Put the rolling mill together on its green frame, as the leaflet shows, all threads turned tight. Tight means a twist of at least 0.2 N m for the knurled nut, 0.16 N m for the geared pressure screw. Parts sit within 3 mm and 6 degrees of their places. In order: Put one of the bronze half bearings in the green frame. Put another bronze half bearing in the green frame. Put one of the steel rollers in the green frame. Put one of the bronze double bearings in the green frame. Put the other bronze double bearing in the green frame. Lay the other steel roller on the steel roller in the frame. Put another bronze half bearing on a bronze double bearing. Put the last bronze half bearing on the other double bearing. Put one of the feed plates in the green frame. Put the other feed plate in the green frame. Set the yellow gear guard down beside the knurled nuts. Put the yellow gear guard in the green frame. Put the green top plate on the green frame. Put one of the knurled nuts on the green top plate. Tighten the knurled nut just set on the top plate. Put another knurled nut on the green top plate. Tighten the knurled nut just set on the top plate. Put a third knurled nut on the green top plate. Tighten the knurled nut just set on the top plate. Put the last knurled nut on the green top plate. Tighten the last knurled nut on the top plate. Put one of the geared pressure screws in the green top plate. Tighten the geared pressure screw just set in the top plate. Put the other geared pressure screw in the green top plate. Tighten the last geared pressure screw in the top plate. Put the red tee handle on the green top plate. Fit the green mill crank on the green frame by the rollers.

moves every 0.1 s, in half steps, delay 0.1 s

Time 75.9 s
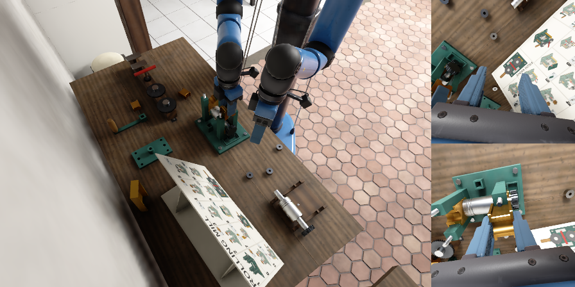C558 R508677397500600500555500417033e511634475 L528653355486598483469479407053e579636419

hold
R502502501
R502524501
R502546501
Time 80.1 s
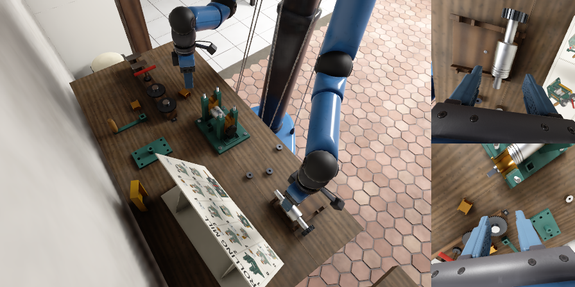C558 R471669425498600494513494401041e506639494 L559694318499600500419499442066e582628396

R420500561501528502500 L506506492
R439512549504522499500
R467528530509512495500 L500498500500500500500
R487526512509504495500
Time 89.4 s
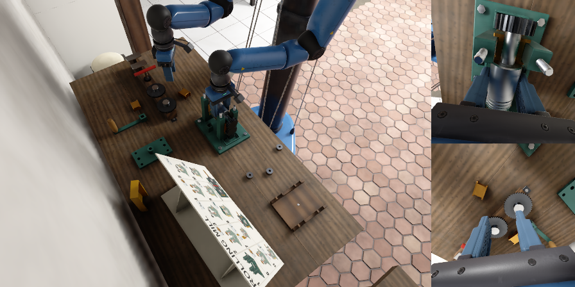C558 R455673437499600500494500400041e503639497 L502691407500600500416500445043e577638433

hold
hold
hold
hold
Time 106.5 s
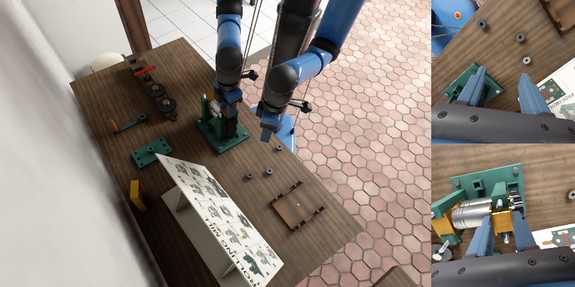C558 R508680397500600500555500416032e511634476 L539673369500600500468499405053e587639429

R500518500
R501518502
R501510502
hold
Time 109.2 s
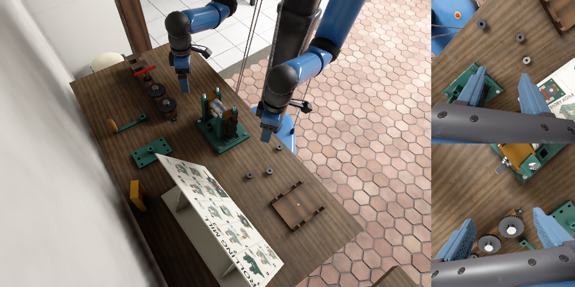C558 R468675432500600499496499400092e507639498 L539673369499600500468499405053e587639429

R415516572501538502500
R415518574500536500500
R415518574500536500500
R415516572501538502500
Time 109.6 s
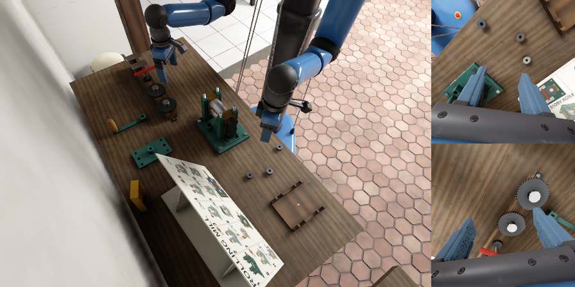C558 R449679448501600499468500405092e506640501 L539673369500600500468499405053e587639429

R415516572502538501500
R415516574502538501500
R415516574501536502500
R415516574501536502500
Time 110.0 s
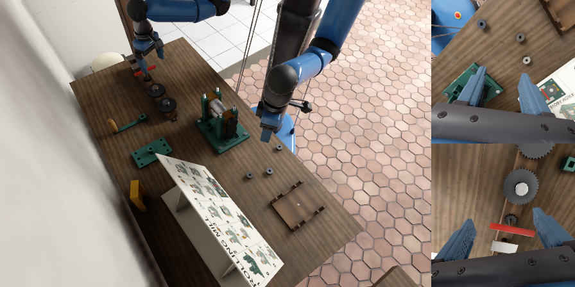C558 R431682464501600499442500418092e501639501 L539673369500600500468499405053e587639429

R415514572501536502500
R416514570501536502500
R428514562502532501500
R445510549502524501500
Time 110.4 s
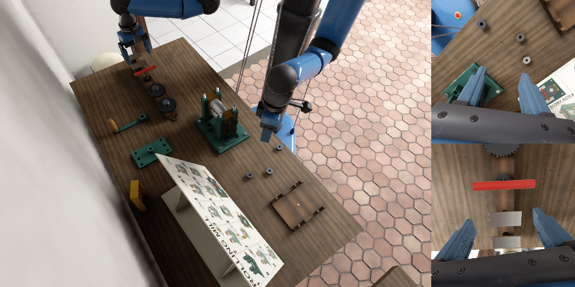C558 R413686480500600499423500437092e491637501 L539673369500600500468499405053e587639429

R465506531501516502500
R485502513
hold
hold
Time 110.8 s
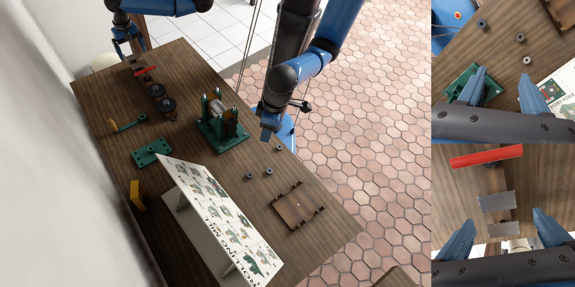C558 R407687485500600499417499444092e485636502 L539673370500600500468499405053e587639429

hold
R504528501502500499500
R511554503502502499500
R511558503
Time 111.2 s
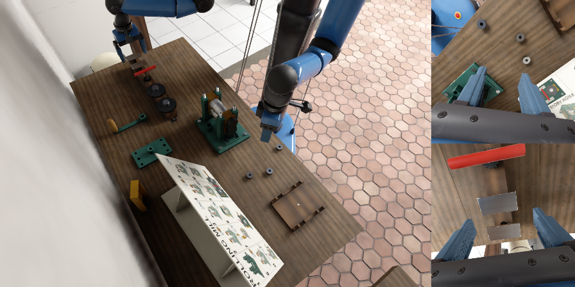C558 R408691485500600500417500445092e485636502 L539673369500600500468499405053e587639429

R507548502500500500460
R504530501500500500460
R502512499500500500460
hold
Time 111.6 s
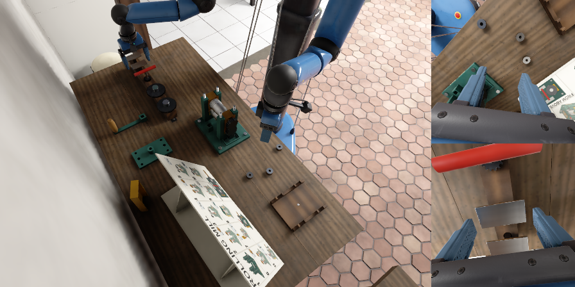C558 R409700486500600501416500445084e487636502 L539673369500600500468499405053e587639429

R500498500500500500460
R500498500500500500490
R500498500500500500490
R500498500500500500490
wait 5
R502476501
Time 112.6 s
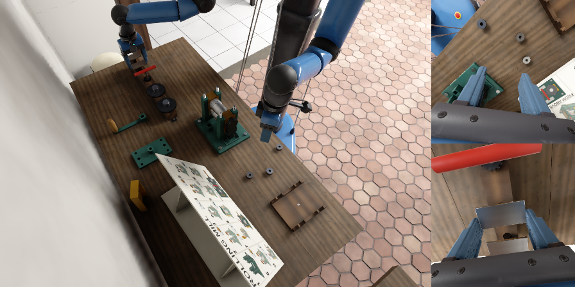C558 R409700485500600501416500445069e487636502 L539673369500600500468499405053e587639429

R502454501
R500444500
R500444500
R500438500
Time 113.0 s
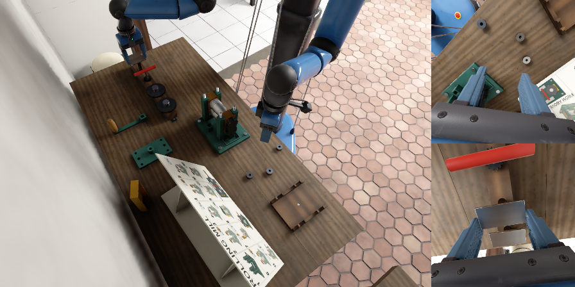C558 R409692486500600501416500445069e487636502 L539673369500600500468499405053e587639429

R499432498
R502416493499498502500
R512408484499492504500
R536430460498478507500
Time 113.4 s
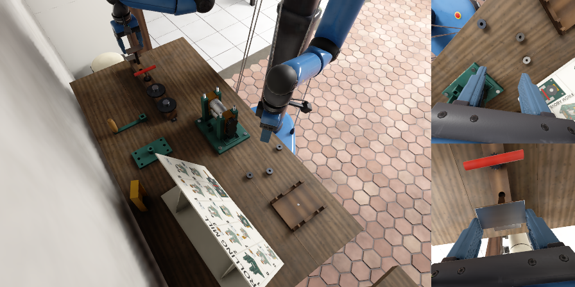C558 R409677485499600500417499445069e486636502 L539673369500600500468499405053e587639429

R560464433498466509500
R575488420498460507500
R578498417499456504500
R576504418499456502500
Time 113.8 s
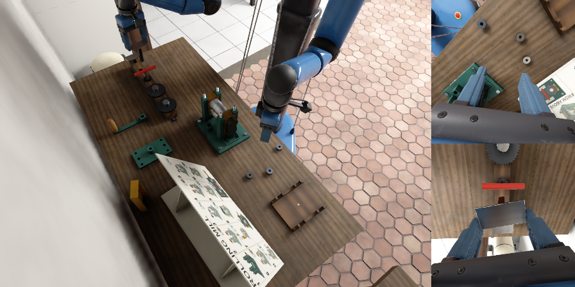C558 R420667472493600498431494427069e494638500 L539673370500600500468499405053e587639429

R576506418500456500500
R576504418499456498500
R576504418499456498500
R578504417499456498500
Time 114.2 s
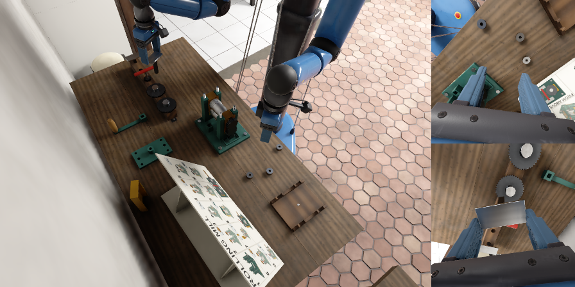C558 R437668454493600496459494409069e501639500 L539673369500600500468499405053e587639429

R580502417499456498500
R578502417501456498500
R578504417501456498500
R578504417501456498500
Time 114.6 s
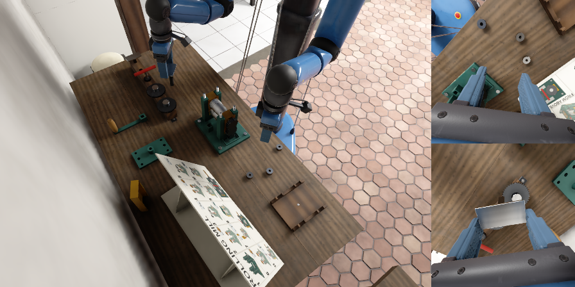C558 R454668437495600495491495401069e504639497 L539673369500600500468499405053e587639429

R576504418501458498500
R578504417503456497500
R578504417505456496500
R577508420505458496500
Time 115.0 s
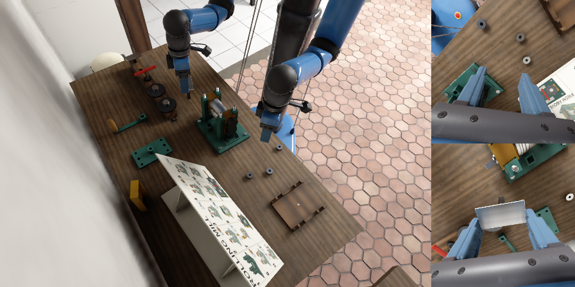C558 R471669419498600497524497403069e504638489 L539673369500600499468499405053e587639429

R574520425505460496500
R558548440504468499500
R536574460500478500500
R518572482498488499500
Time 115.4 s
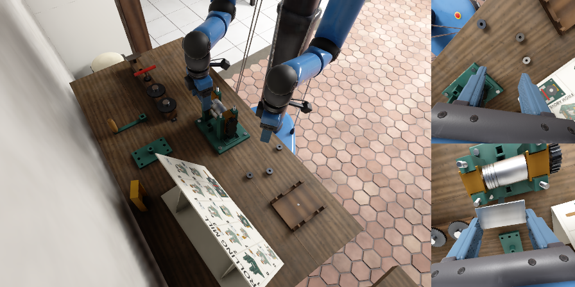C558 R486675403499600501550501414069e505635478 L539673369500600500468499405053e587639429

R505556496
R500532500
hold
hold
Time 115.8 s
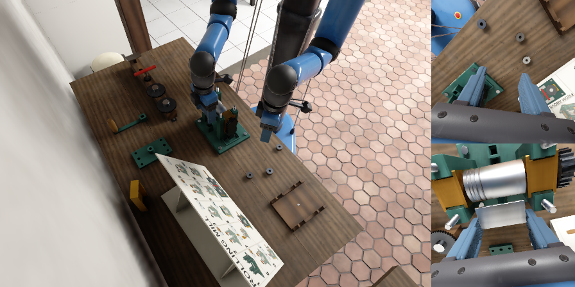C558 R488687401500600500555500416069e506635478 L539673369500600500468499405053e587639429

hold
R500502500
R501506502
R501508502
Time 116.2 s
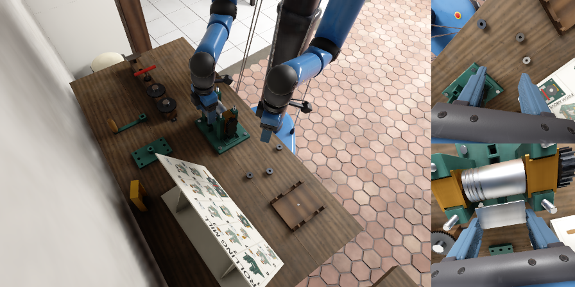C558 R488688400500600500555500416069e506635478 L539673369500600500468499405053e587639429

R500510500
R500510500
R502508499
R502508499
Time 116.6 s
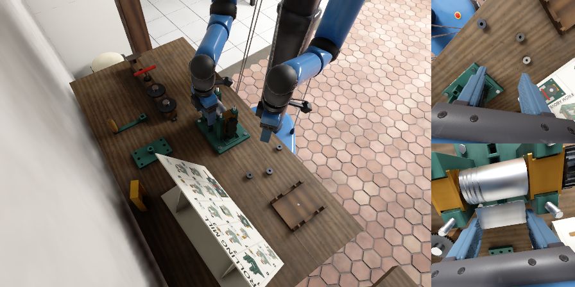C558 R488690401500600500555500416069e506635479 L539673369500600500468499405053e587639429

R501506502
hold
hold
R500512500502502499500
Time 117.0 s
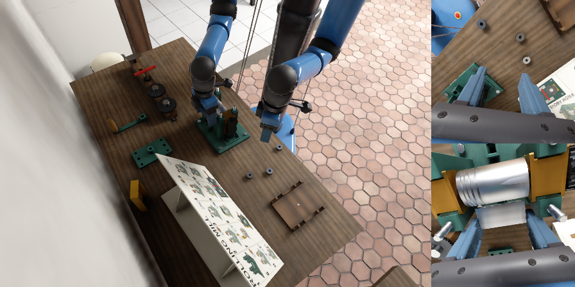C558 R488692401500600500555500416069e506635479 L539673369500600500468499405053e587639429

R500522500
R502520499
R500512500
R501506502
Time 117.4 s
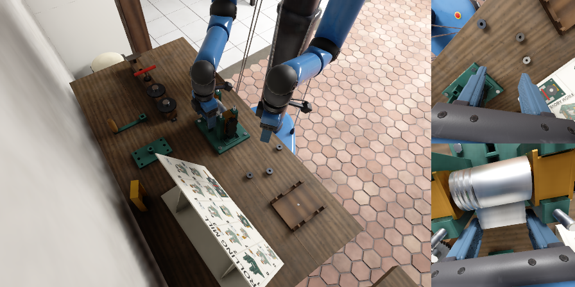C558 R488695400500600501554501416069e506635478 L539673369500600500468499405053e587639429

hold
hold
R500500500500500500510
R500500500500500500507
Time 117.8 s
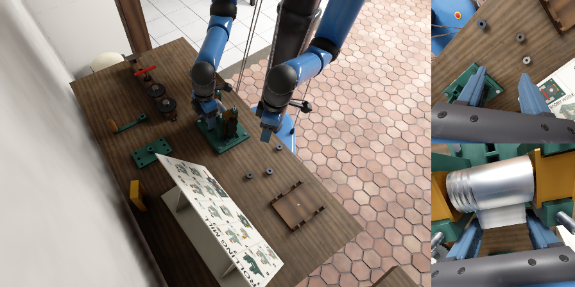C558 R488696401500600500554500416069e506635478 L539673369500600500468499405053e587639429

hold
hold
R500484500
R500456500
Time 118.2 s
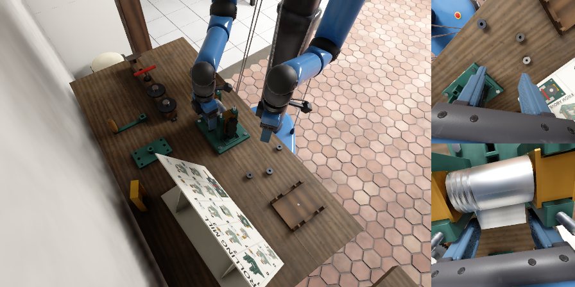C558 R488696400500600500554500416076e506635478 L539673369500600500468499405053e587639429

R502436499
R502426501
R494428508500502500516
R479434521500510500500
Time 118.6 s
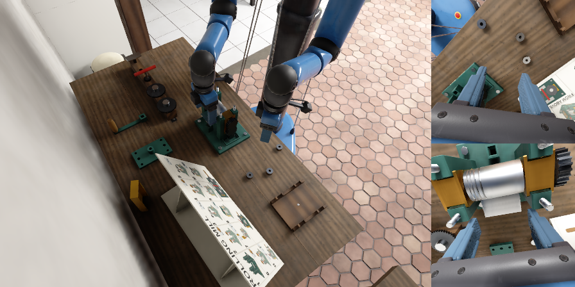C558 R488684401500600500554500416076e506635478 L539673369500600500468499405053e587639429

R462456540502520499500
R443488562502530499500
R428508577502536499500
R425512580500538500500
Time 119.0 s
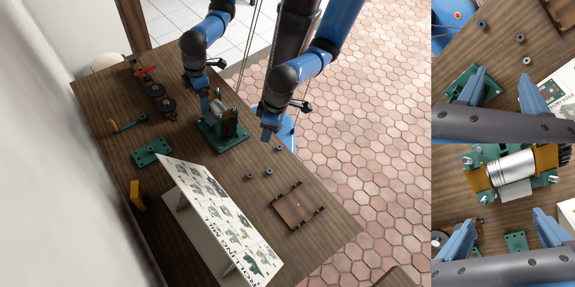C558 R480674409500600500542500409092e504636483 L539673369500600500468500405053e587639429

R427512579500538500500
R429512579501538502500
R428510577501538502500
R428512577501538502500
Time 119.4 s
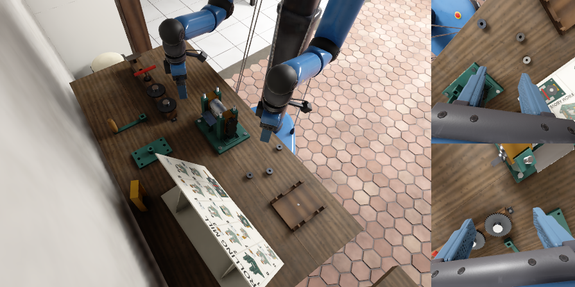C558 R464677426500600500514500401092e503639493 L539673370500600500468499405053e587639429

R427512579502538501500
R427512579502538501500
R427512577501538502500
R427512577500538500500
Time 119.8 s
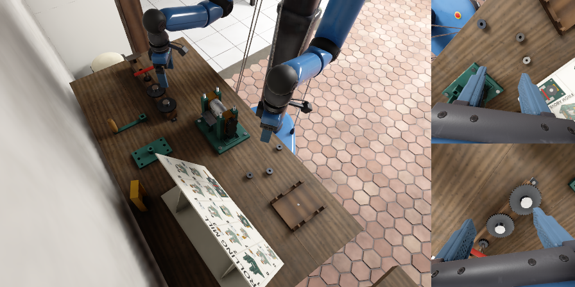C558 R448679444500600500485500401092e503639498 L539673369500600500468499405053e587639429

R427512579500536500500
R427510579502536501500
R425510578502538501500
R425512578501538502500
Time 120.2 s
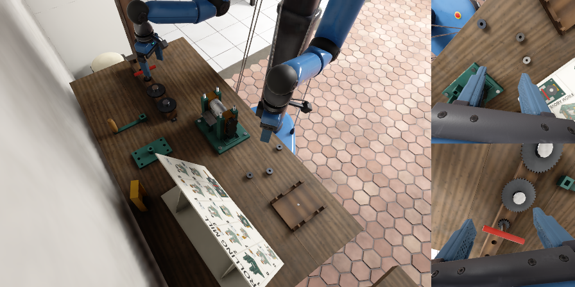C558 R432682461501600500458500409092e500639500 L539673369500600500468499405053e587639429

R427512579501538502500
R425510580502538501500
R427510577502538501500
R430510574501536502500
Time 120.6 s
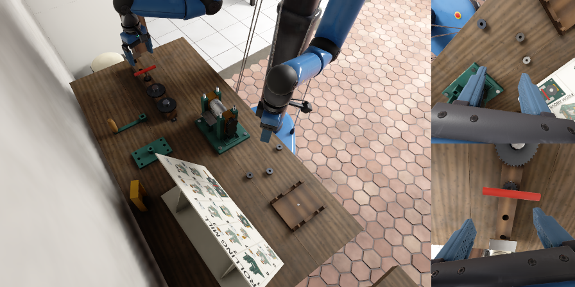C558 R416684478500600500433500425092e492638501 L539673369500600500468499405053e587639429

R437510564501532502500
R452506549502524501500
R470502532502514501500
R487500514500506500500
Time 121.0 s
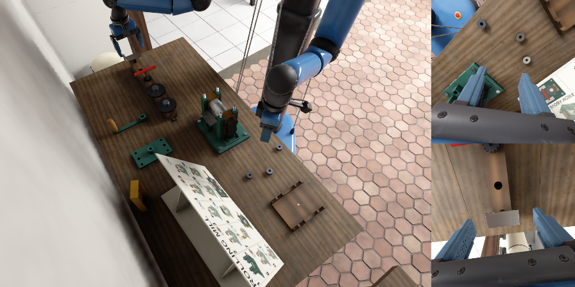C558 R403687492500600500418500443092e482635503 L539673370500600500468499405053e587639429

hold
hold
R506528500501500502500
R511556501
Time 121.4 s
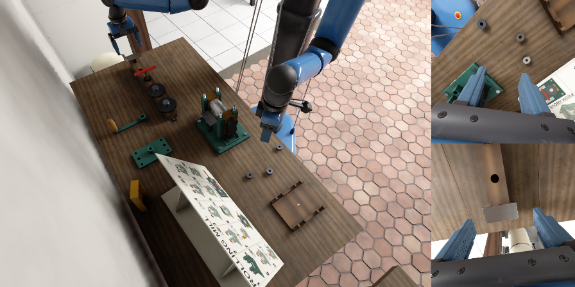C558 R401687494500600500416500446092e480634503 L539673369500600500468499405053e587639429

R511562503
R505550503501500502460
R502528501501500502460
R500510500500500500460
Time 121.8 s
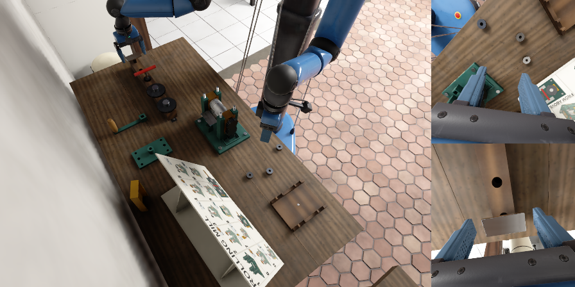C558 R403699494500600501416500446092e483635504 L539673369500600500468499405053e587639429

R500502500500500500460
R500500500498500501460
R500500500498500501490
R500500500500500500490
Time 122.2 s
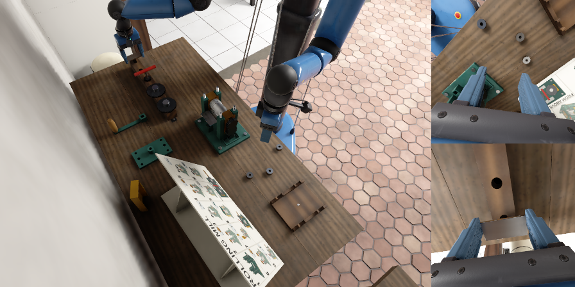C558 R403700494499600500416500446069e483635504 L539673369500600500468499405053e587639429

R500500500500500500490
hold
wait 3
R500478500
R500456500
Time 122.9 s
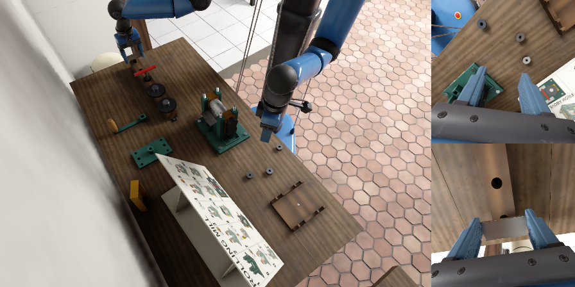C558 R403700494499600500416500446069e483635504 L539673369500600500468499405053e587639429

R500446500
R502446499
R502440499
R503436497500498500500
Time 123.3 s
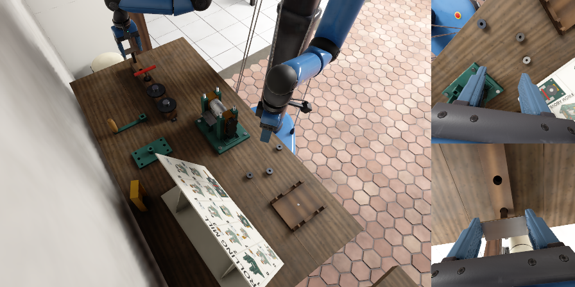C558 R403690494499600500416499446069e483635504 L539673369500600500468499405053e587639429

R517430487500492500500
R536430475502484499500
R561450458501476502500
R580472444499468502500
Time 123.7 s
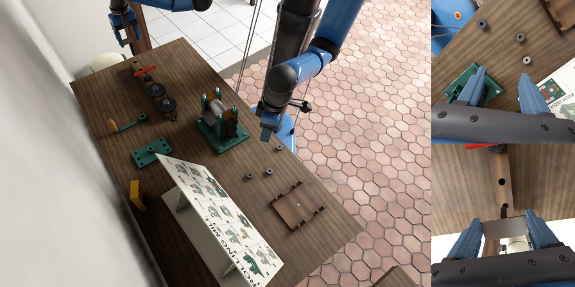C558 R407675491499600500420499441069e485636503 L539673370500600500468499405053e587639429

R586482438500464506500
R586482436498464509500
R586484436496464509500
R586484436496464507500
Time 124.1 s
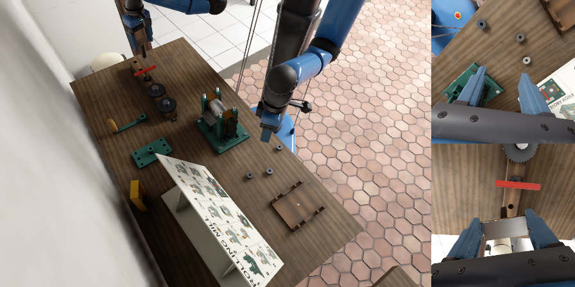C558 R425670478494600499437495422069e499639503 L539673369500600500468499405053e587639429

R586484436495464506500
R586484436495462506500
R586484436495462506500
R588482435495464506500
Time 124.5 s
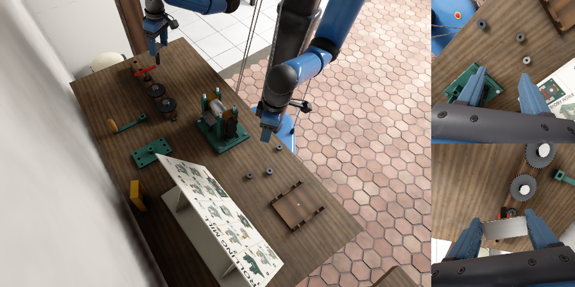C558 R444666464489599494461490408069e512640507 L539673369500600500468499405053e587639429

R587482433495464504500
R587484433495464504500
R588484435492464502500
R589482435492462502500
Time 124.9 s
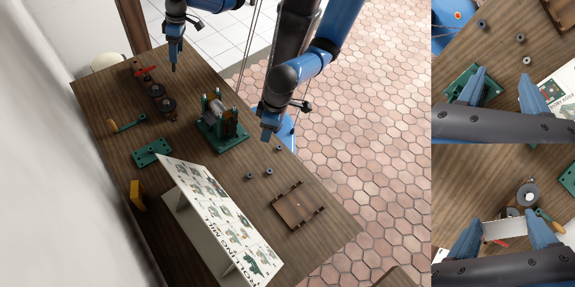C558 R463662450487598488488486402069e516640512 L539673369500600500468499405053e587639429

R589482435492462502500
R589484435494464500500
R589482433494464500500
R589482433494464500500
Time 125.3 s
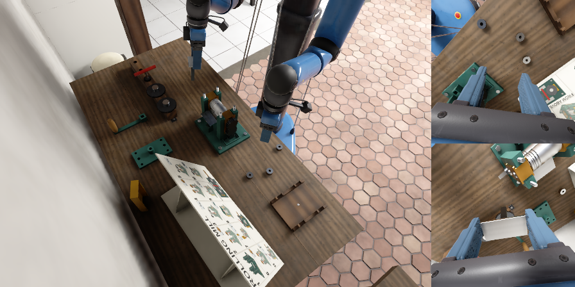C558 R482659436490597480516482403069e514640513 L539673370500600500468499405053e587639429

R589482435494462500500
R590488437498464501500
R585508440504466501500
R573536450514470498500
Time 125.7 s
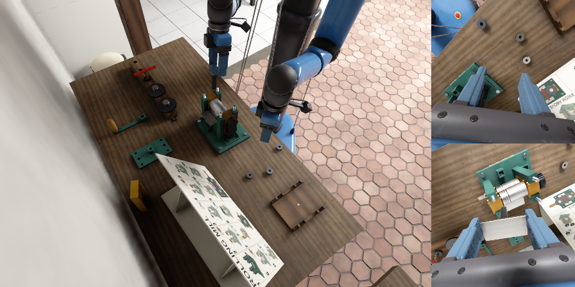C558 R502655422495597475541479411069e512640504 L539673369500600500468499405053e587639429

R546570472526480497500
R521594492533492499500
R505602503527498499500
R502598506516500499500
